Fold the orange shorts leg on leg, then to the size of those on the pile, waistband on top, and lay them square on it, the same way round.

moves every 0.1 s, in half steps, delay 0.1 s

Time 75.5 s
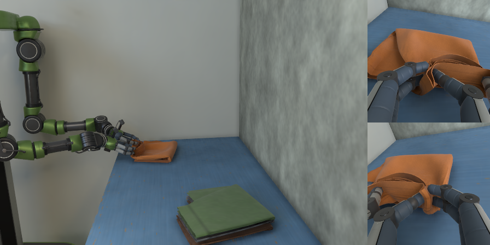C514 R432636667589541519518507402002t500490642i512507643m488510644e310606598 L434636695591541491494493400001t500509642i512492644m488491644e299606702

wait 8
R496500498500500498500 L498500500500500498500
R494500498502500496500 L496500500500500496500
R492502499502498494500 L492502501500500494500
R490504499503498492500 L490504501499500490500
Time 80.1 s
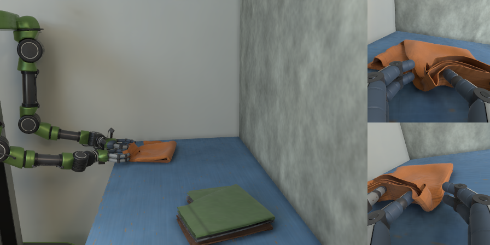C514 R424641663595510529528507404047t500467646i512531647m488531647e303606594 L426641700599510493494493400048t500533645i512468646m488468646e294605700

R496498496
R494496498500502502500 L494496500500500502500
R490494499498502506500 L490494501500502506500
R484490501497502510500 L484488501501502510500
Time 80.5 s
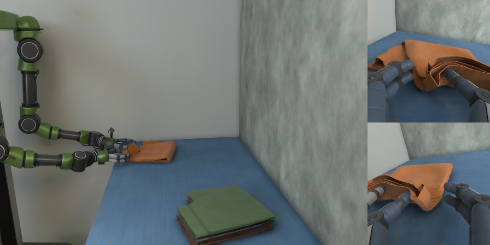C514 R423641663595511528528507404050t500466646i512533647m488533647e302606594 L426641700599511493494493400050t500534645i512467646m488467646e293605700

R478486501497502514500 L478484501501502514500
R474482502497504516500 L474482502501502518500
R472478502497504518500 L472480502501500518500
R472480502495504518500 L472480504501500520500
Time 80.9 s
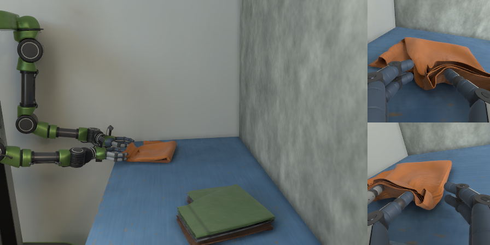C514 R420639663594520527526507404050t500466646i512533647m488533647e298606592 L422639700598519492493493400050t500534645i512467646m488467646e289604698

R472478500495504518500 L472478504501500520500
R472480502495504518500 L472480502501502520500
R472478500497504518500 L472480502501502518500
R472480502497504518500 L472480502501502518500
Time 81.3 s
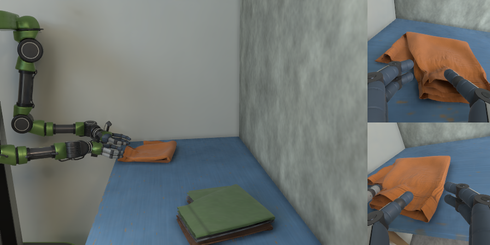C514 R415636663592530524523507403050t500466646i512533647m488533647e294606589 L418636701595531491493493400050t500534645i512467646m488467646e285603696

R472480500497504520500 L472480504501502520500
R472482502495504518500 L474480504501500520500
R474482500495504518500 L474482504501500518500
R478486499497504514500 L478486501501500514500
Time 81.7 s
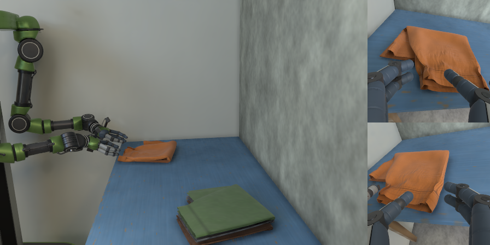C514 R411633663589541521520507402050t500466646i512533647m488533647e292606588 L413633701591541491493493400050t500534645i512467646m488467646e283603695

R484488499499504512500 L484488501501500510500
hold
hold
L498498500
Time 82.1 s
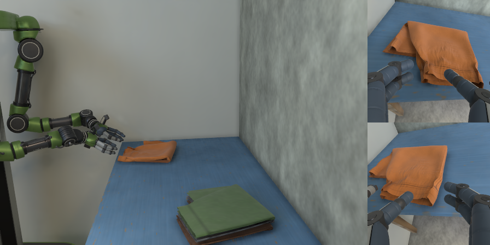C514 R408631663586547519517507402050t500466646i512533647m488533647e292606587 L411631701588547491494493400050t500534645i512467646m488467646e282602695

L498498500
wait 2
R498496498 L498496500
R498488498e500490500 L498490500e502490500
R498478498e500478500 L498478500e502478500
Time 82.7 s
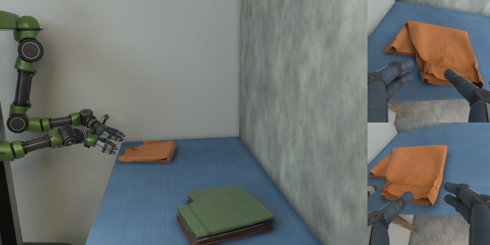C514 R408631663586547519517507402050t500466646i512533647m488533647e292605587 L411631701588547491494493400050t500534645i512467646m488467646e282602694

R498464500e500464500 L498464500e502464500
R498454500e500454500 L498452500e502454500
R498442500e500448500 L498440500e502448500
R498434500e500446500 L498434498e502446500
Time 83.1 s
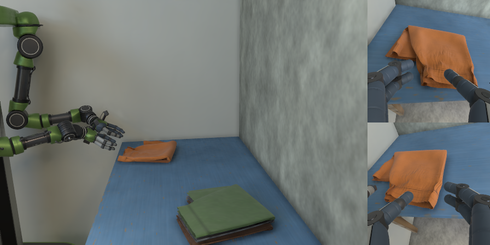C514 R408624663586547519517507402050t500466646i512533647m488533647e292598587 L411623702588547491494493400050t500534645i512467646m488467646e282595694

R498436500e500446500 L498436498e502446500
R498442500e500446500 L498442498e502448500
R498444500e500448500 L500446500e502448500
R498448500e500448500 L500448500e502448500
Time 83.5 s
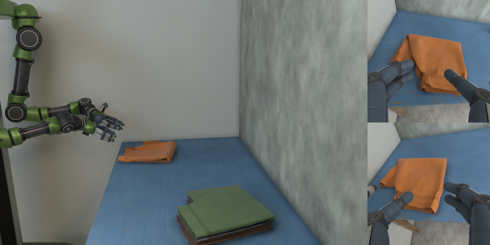C514 R408613663586547519517507402050t500466646i512533647m488533647e292589587 L411613701588547491494493400050t500534645i512467646m488467646e282586694

R498446500e500448500 L498446500e502448500
R498450500e500448500 L498448500e500448500
R498446498e500448500 L498446498e500448500
R498448498e500448500 L498448498e502448500
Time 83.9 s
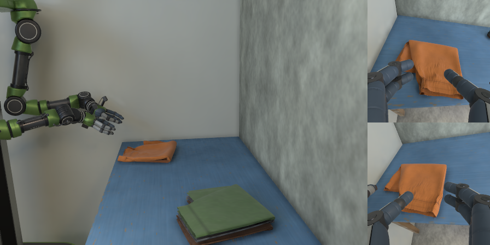C514 R408605663586547519517507402050t500466646i512533647m488533647e292581587 L411604702588547491494493400050t500534645i512467646m488467646e282577694

R498446498e500448500 L498446498e502448500
R498446500e500448500 L498446500e502448500
R498446500e500448500 L498446500e502448500
R498448500e500448500 L498448500e502448500
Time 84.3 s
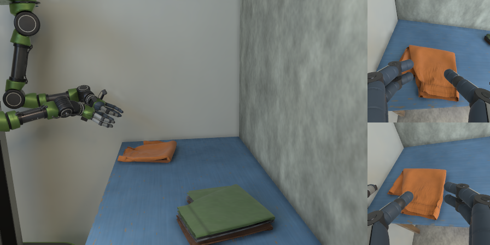C514 R408596663586547519517507402050t500466646i512533647m488533647e292572587 L411595701588547491494493400050t500534645i512467646m488467646e282569694

R500446500e500448500 L498448500e502448500
R500448500e500448500 L498448500e502448500
R498448500e500448500 L498446500e502448500
R498448498e500448500 L498448500e502448500
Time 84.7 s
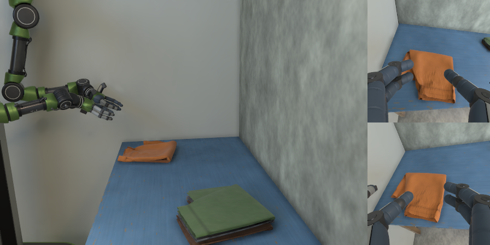C514 R409587663586547519517507402050t500466646i512533647m488533647e292563587 L411587702588547491494493400050t500534645i512467646m488467646e282560694

R498450498e500448500 L498450498e502448500
R498458498e500448500 L498458498e502448500
R498470500e500458500 L498470498e502458500
Re500474500 L498482500e502474500
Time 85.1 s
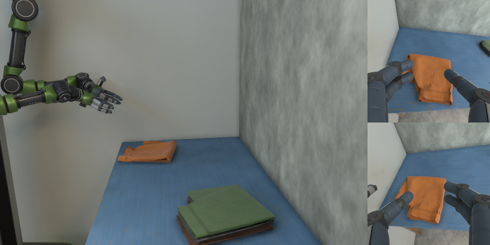C514 R409580663586547519517507402050t500466646i512533647m488533647e292554587 L411580701588547491494493400050t500534645i512467646m488467646e282551695

hold
R498496500
hold
hold
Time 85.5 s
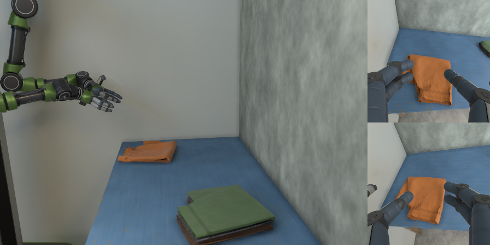C514 R409579663586547519517507402050t500466646i512533647m488533647e292553587 L411579702588547491494493400050t500534645i512467646m488467646e282550694

hold
hold
B504500500
B511500501
B520500502
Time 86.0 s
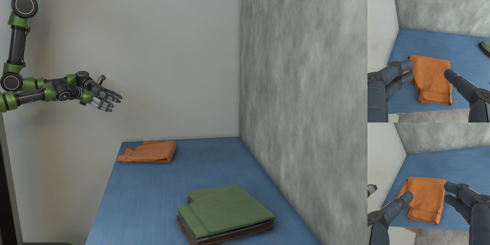C514 R409578663587546519518507402050t500466646i512533647m488533647e294553587 L412578702588546491494493400050t500534645i512467646m488467646e284550694

B528501503
B536501504
L508504500 B544501504
B550501505
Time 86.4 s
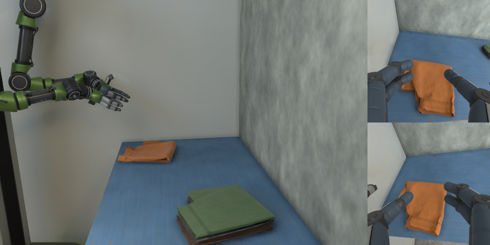C514 R424579664586547520519507402050t500466646i512533647m488533647e309553587 L426578703588546492495493400050t500534645i512467646m488467646e298550694

B554501505
B557501506
B560501506
B562501506
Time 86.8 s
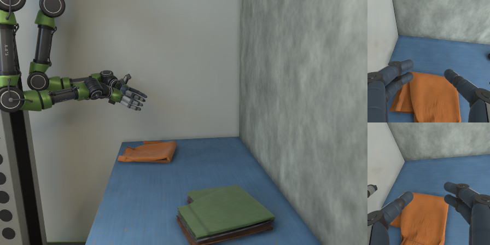C514 R449579666586547521520507402050t500466646i512533647m488533647e335553586 L450579704588546494497493400050t500534645i512467646m488467646e321550693

B563501506
B562501506
B559501506
B555501505
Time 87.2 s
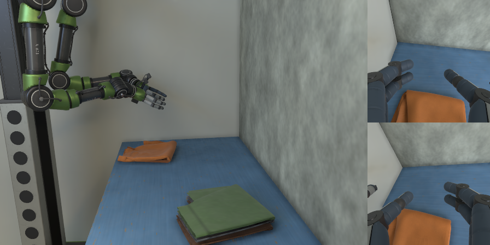C514 R476579668585547523522507403050t500466646i512533647m488533647e362553586 L476579706588547495498493400050t500534645i512467646m488467646e347550693

B551501505
B545501504
B539501504
B532501503
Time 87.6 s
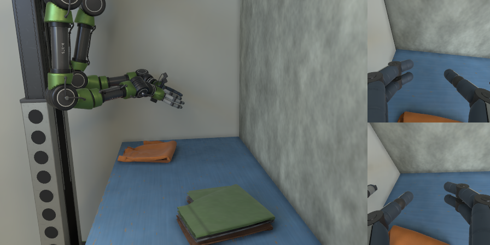C514 R495579670585547524523507403050t500466646i512533647m488533647e383553587 L495579708588547496500493400050t500534645i512467646m488467646e366550693

B524501503
B515500501
hold
hold
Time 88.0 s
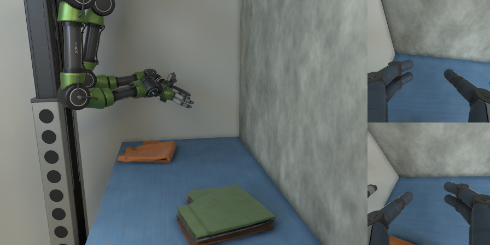C514 R503579671585547524524507403050t500466646i512533647m488533647e390553587 L502579709588547497500493400050t500534645i512467646m488467646e373550693

hold
hold
hold
hold
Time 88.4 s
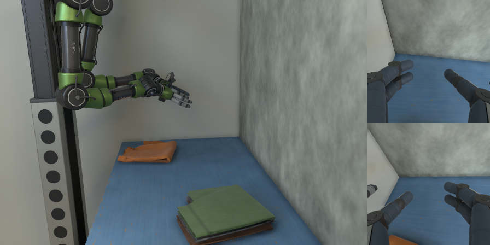C514 R501579670585547524524507403050t500466646i512533647m488533647e390553587 L501579709589546497500493400050t500534645i512467646m488467646e373550694

hold
hold
hold
hold
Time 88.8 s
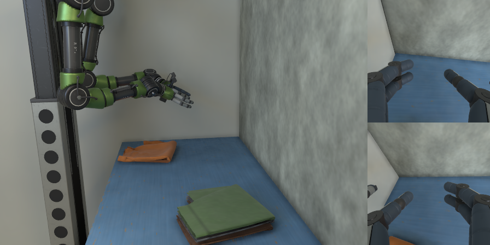C514 R502579671585547524524507403050t500466646i512533647m488533647e390553587 L502579709588547497500493400050t500534645i512467646m488467646e373550694

R496502500498498500500t500498500i500503500m500503500 L496502498502502500500t500503500i500497500m500497500
R496508504496496500500 L498508498506504502500
R496516506492494502500 L500514498510506502500t500502500
R496520506490492502500 L500518496512510502500
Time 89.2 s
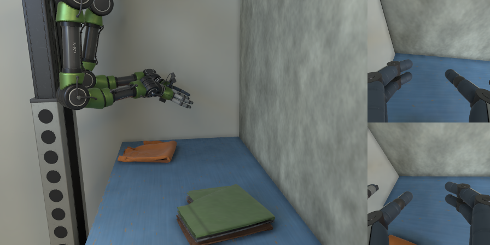C514 R501580671584548525525505403054t500464646i512535647m488535647e390553587 L501580709588547497498496400054t500536645i512465646m488465646e374550694

R494524506488490504500 L498524496516512504500
R492530508486488504500 L496528496520514504500
R490534508482486506500 L494532496522516506500
R488538510480484506500 L494536496524520506500
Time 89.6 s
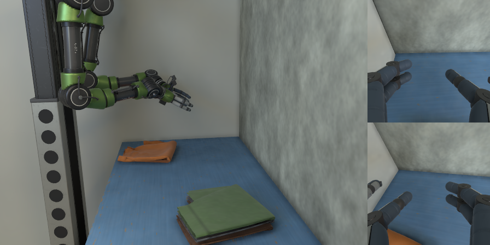C514 R500585672582551526532498405054t500464646i512535647m488535647e392553588 L501585708587550495491506401055t500536645i512465646m488465646e375551695

R486542508478482506500 L494540496526522508500
R484548508476482508500 L494546498528524508500
R484548506476480508500 L492548498530524510500
R482548506476480508500 L490546498530526510500
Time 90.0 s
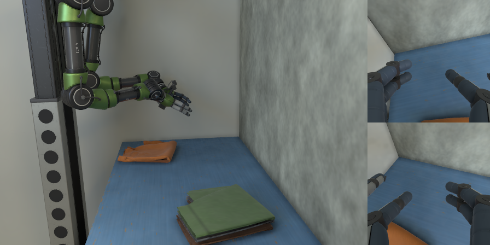C514 R498593674577558527542487410054t500464646i512535647m488535647e394554590 L500592708583555492477521405055t500536645i512465646m488465646e378551697

R482546504476480508500 L488544500530526510500
R480546502476480508500 L486544502528526510500
R480546502476478510500 L484546502528526512500
R480544500476478510500 L486544502526528512500
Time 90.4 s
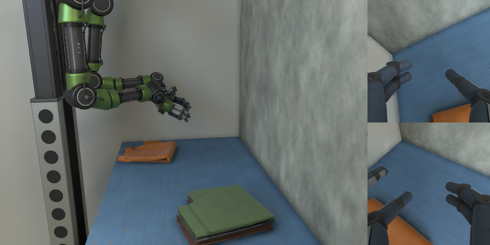C514 R495601675571565527553477418054t500464646i512535647m488535647e397554592 L498600708578561489461534414055t500536645i512465646m488465646e381552698

R480544498476478510500 L486542502526528512500
R480542498476480510500 L484542502526528512500
R480540498476480510500 L482540504526526512500
R478538496476480510500 L480540504526526512500
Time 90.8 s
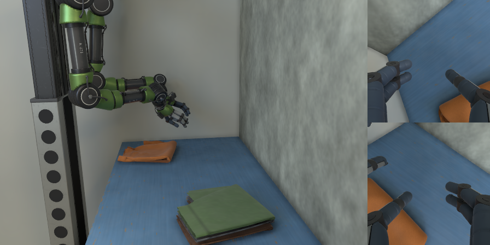C514 R492609674563573526564470429054t500464646i512535647m488535647e400554595 L496608708572568487446543428055t500536645i512465646m488465646e385553700

R476538496476478510500 L478538504524526514500
R476536494478480512500 L478538504524528514500
R478534496478480512500 L478534504524528514500
R478534494478480512500 L478534506524528516500
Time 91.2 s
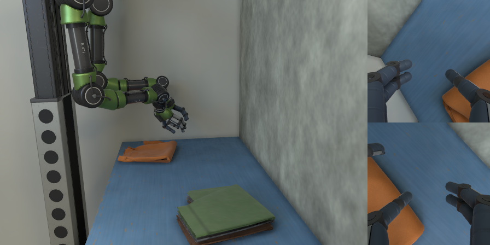C514 R488616674556580523574465442054t500464646i512535647m488535647e403554597 L493615709564575486432547444055t500536645i512465646m488465646e387553701

R478532494478480512500 L478532506522526516500
R476530492478480512500 L478530506522526516500
R476528492478480512500 L476528506522526516500
R476524492478480514500 L476526506522526516500
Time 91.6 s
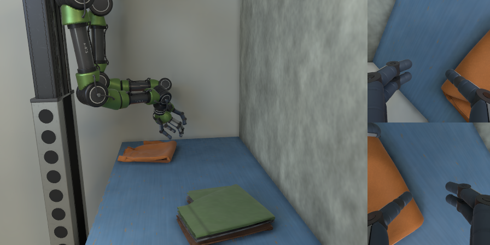C514 R484621673548586518582464456054t500464646i512535647m488535647e406553600 L489621710555583487420547462055t500536645i512465646m488465646e390553702

R476524490478480514500 L474526506520526518500
R478520490478480514500 L474524508520526518500
R478520490478480514500 L474520510520524520500
R478518488478480514500 L476518510520524520500
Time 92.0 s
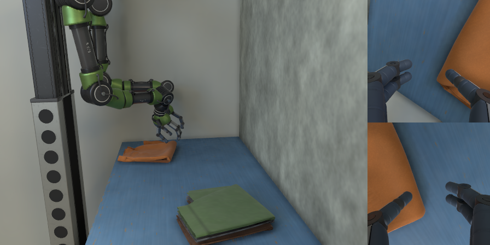C514 R480625671539591512589466471054t500464646i512535647m488536647e410553604 L484625712544589489411541480055t500536645i512465646m488465646e392554703

R478514488480482514500 L476516510518522518500
R478512486480482514500 L478514510518520518500
R482508488484486512500 L480510508516518516500
R484506490484486512500 L482506508514516514500
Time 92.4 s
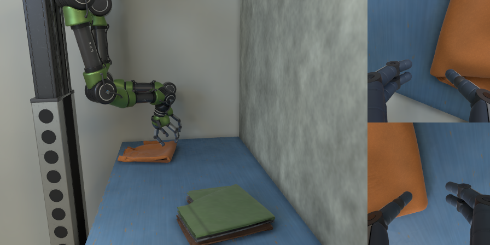C514 R477628669531595505594470484054t500464646i512535647m488536647e413552607 L481628714533594494406533495055t500536645i512465646m488465646e395554704

R486504490488488510500 L484504508510514512500
R488502492488490508500 L486504506510512510500
R488502492492494506500 L488502504508510508500
R492502494494496504500 L490500502506506506500
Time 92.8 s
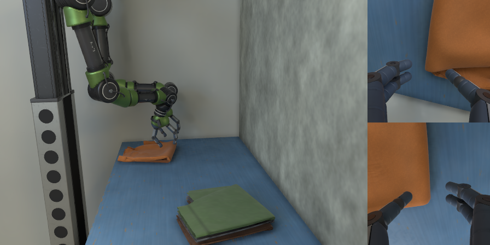C514 R475629667526597500596474492054t500464646i512535647m488536647e415551609 L478629715526596497404526505055t500536645i512465646m488465646e396554704

R494500494496496504500 L494500502504504504500
R496500496498498502500
hold
hold
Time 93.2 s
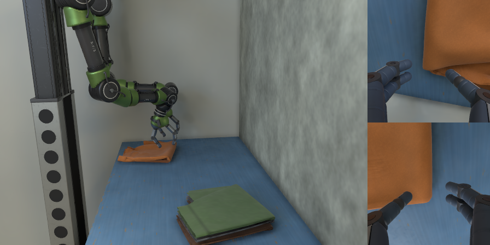C514 R474629667524597499597476494054t500464646i512535647m488536647e416551609 L478629715524597499403524507055t500536645i512465646m488465646e397554704

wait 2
R498502498500500502500 L498502498500500502500
R498506498500500504500 L498506496500500506500
R500512498500500508500 L500512496500500510500
R500516496502500512500 L502516494500500512500
R500520496502500516500 L502520492502500516500
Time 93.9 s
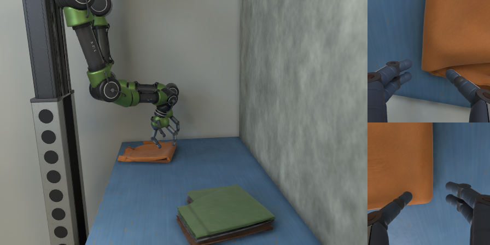C514 R474630667521598498597479494054t500464646i512535647m488536647e418551611 L478630715521598499402521507055t500536645i512465646m488465646e400554705

R498522494502500518500 L502522492502500516500
R498524494502500518500 L500524492502500518500
R496524494502500518500 L500524492502500518500
R498524494502500518500 L500524492502500518500
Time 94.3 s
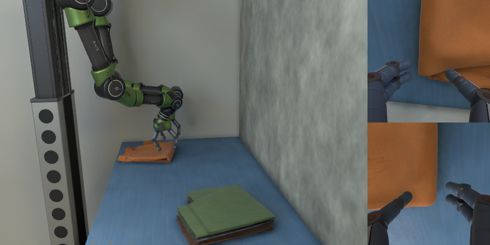C514 R474635666511599500599489493054t500464646i512535647m488536647e423549613 L478635714511599499401511507055t500536645i512465646m488465646e407553705

R498524494500500518500 L502522492502500518500
R498524494500500518500 L502522492500500518500
R498524496500500518500 L502524492500500518500
R498524494502500516500 L502524492500500516500
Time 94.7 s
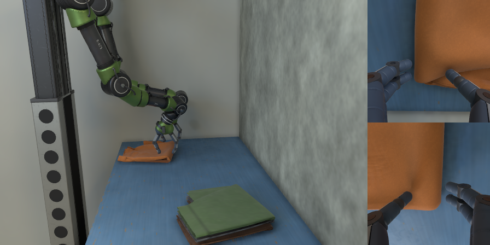C514 R474639665500600500600499493054t500464646i512535647m488536647e430546617 L478639713500600500400500507055t500536645i512465646m488465646e416552706

R498520494502500516500 L500520492502500516500
R498516494502500512500 L500516494502500512500
R498510496502500510500 L498510494502500510500
L498506496
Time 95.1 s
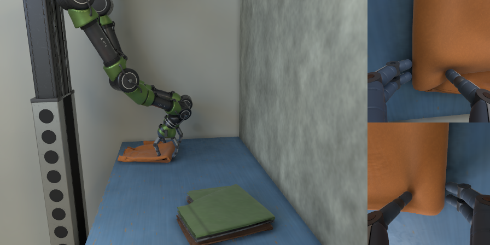C514 R474643664492600501599508494054t500464646i512535647m488536647e437542621 L479643712492600501401492507055t500536645i512465646m488465646e423550706

R496502498
hold
hold
hold
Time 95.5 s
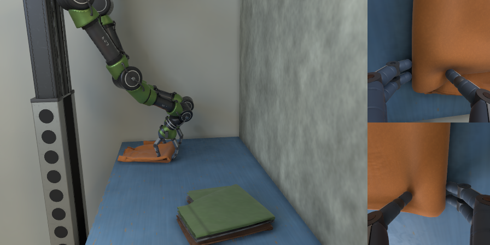C514 R473643664490599501599510494054t500464646i512536647m488536647e438541621 L478643712490599501401490507055t500536645i512465646m488465646e424550706

hold
R500500498 L498502500
R498504498 L498504500
R498506498 L498506500
R496506500 L498506498
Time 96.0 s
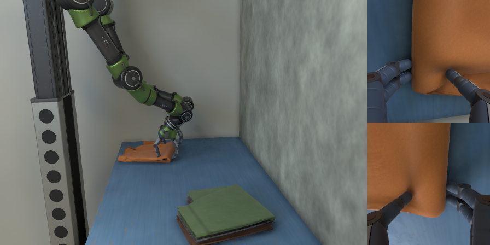C514 R474644664490599501599510494055t500464646i512536647m488536647e438541622 L478644712490599501401490507055t500536645i512465646m488465646e425550706

R496506500 L498506498
R496506498 L496506498
R496506498 L496506498
R498506498 L496506498
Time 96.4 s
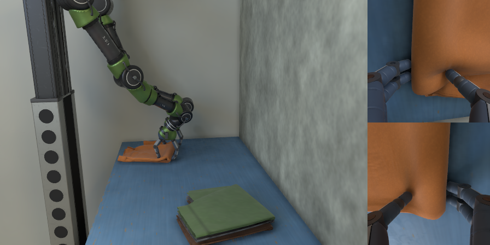C514 R473645664490599501599510494054t500464646i512536647m488536647e439540623 L478645712490599501401490507055t500536645i512465646m488465646e425550706

L498506498t500501501
Rt500499500 L498506500
L498506500
R496502498
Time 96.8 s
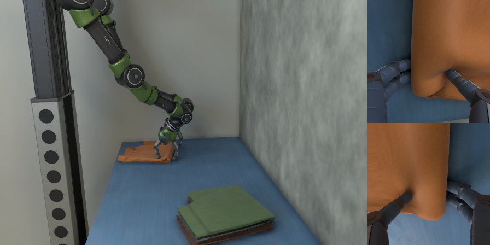C514 R473646664490599501599510494055t500464646i512536647m488536647e440539623 L478646712490599501401490507055t500537646i512465646m488465646e426549706

hold
Rt500499500
hold
Rt500498499
Ri500500499 Li500499501
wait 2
Lt500500499
Rt500499501
R496502498i500500501
R496504498 Li500500501
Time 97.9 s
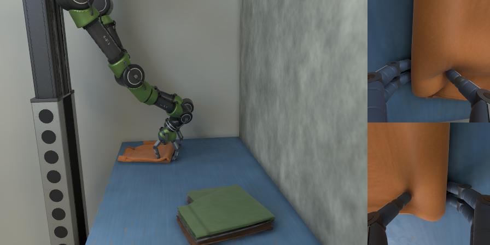C514 R473646664490600501599510494056t500463645i512536646m488535647e440539623 L478646712490600501401490507055t500537645i512465647m488465646e426550706

Rt500506499i500495500m500495499 L494504498t500494500i500504500m500504500
R494504498t500513497i500490498m500489498 Lt500488499i500509499m500509499
R492502498t500522495i500483497m500483497 L492504498t500479495i500516496m500516497
R492502498t500526492i500480495m500480495 Lt500474492i500521495m500520495
Rt500519495i500485497m500485497 L496502500t500480494m500515496
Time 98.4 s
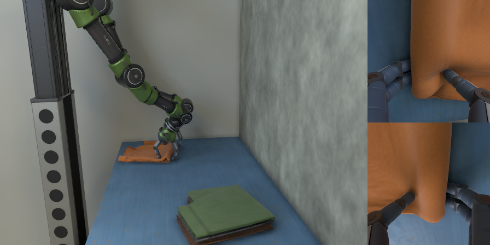C514 R473646664490599501599510494032t500476642i512525645m488524645e440539623 L477646712490599501401490507033t500525643i512475645m488475645e426550706

R494502498t500510498m500491499 L494502500t500490498i500509499m500509499
R494502498t500500502i500498501m500498501 Lt500501502i500501501m500500501
R492502498t500492504i500505502m500505502 L492502500t500509505i500494503m500494503
R490502498t500487505i500509503m500509502 L492502500t500514505i500491503m500490503
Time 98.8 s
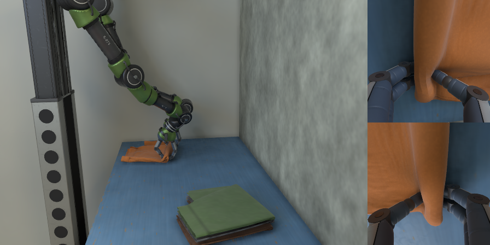C514 R473646665490599501599510494016t500485641i512518644m488518644e440540623 L477646712490599501401490507014t500514640i512482644m488483644e425550706

Ri500506502m500507502 L492502500t500513505m500492503
R492504498t500489504i500505502m500505502 L492502500t500512504m500496501
R492504498t500494503i500501501m500502501 L492504500t500506503i500499501m500499501
R490504498t500501500i500497499m500497499 L492506500t500503501
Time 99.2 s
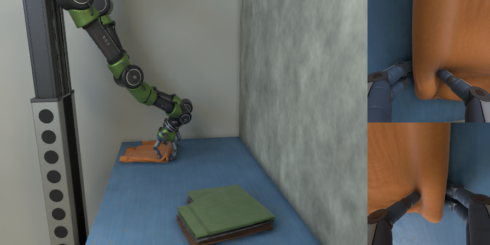C514 R472646665490599501599510494032t500477644i512526647m488525647e439540623 L477646712490599501401490507031t500524645i512476646m488476646e425550706

Rt500508498i500492498m500493498 L490506500t500497499i500503499m500504499
R490504498t500514495i500487496m500487496 L490504500t500490497i500509498m500509498
R492504498t500519493i500484495m500484495 L490504500t500484494i500514496m500514496
R494502498t500520491i500484494m500483494 L494502500t500478490i500519493m500519493
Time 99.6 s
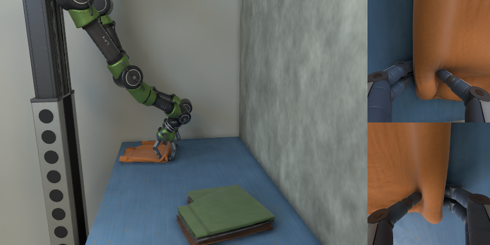C514 R471646665489599501599511494017t500484642i512518645m488518645e438541622 L476646712490599501401490507021t500519643i512480645m488480645e424550706

R494502498t500516494i500486496m500486496 L496502498t500481492i500516494m500516494
R494504496i500489497m500488497 L496502498t500487495i500512496m500511496
R492506496t500513495i500489497 L494504500t500490497m500509497
R490504496t500514494m500487496 L492504500i500511497
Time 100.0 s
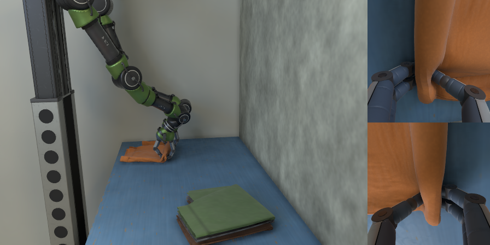C514 R471646665490599501599510494007t500489641i512513643m488514644e437541622 L475647712490599501401490507005t500509640i512486643m488488643e423550706

Rt500516492i500486495m500485494 Lt500486494i500514495m500513495
R490504496t500518492i500485495m500483494 L492502500t500485493i500516494m500514495
R490504496t500520490i500483494m500482493 L492504500t500483491i500518493m500517493
R490506496t500521489i500482493m500481492 L492504500t500481490i500520492m500518492
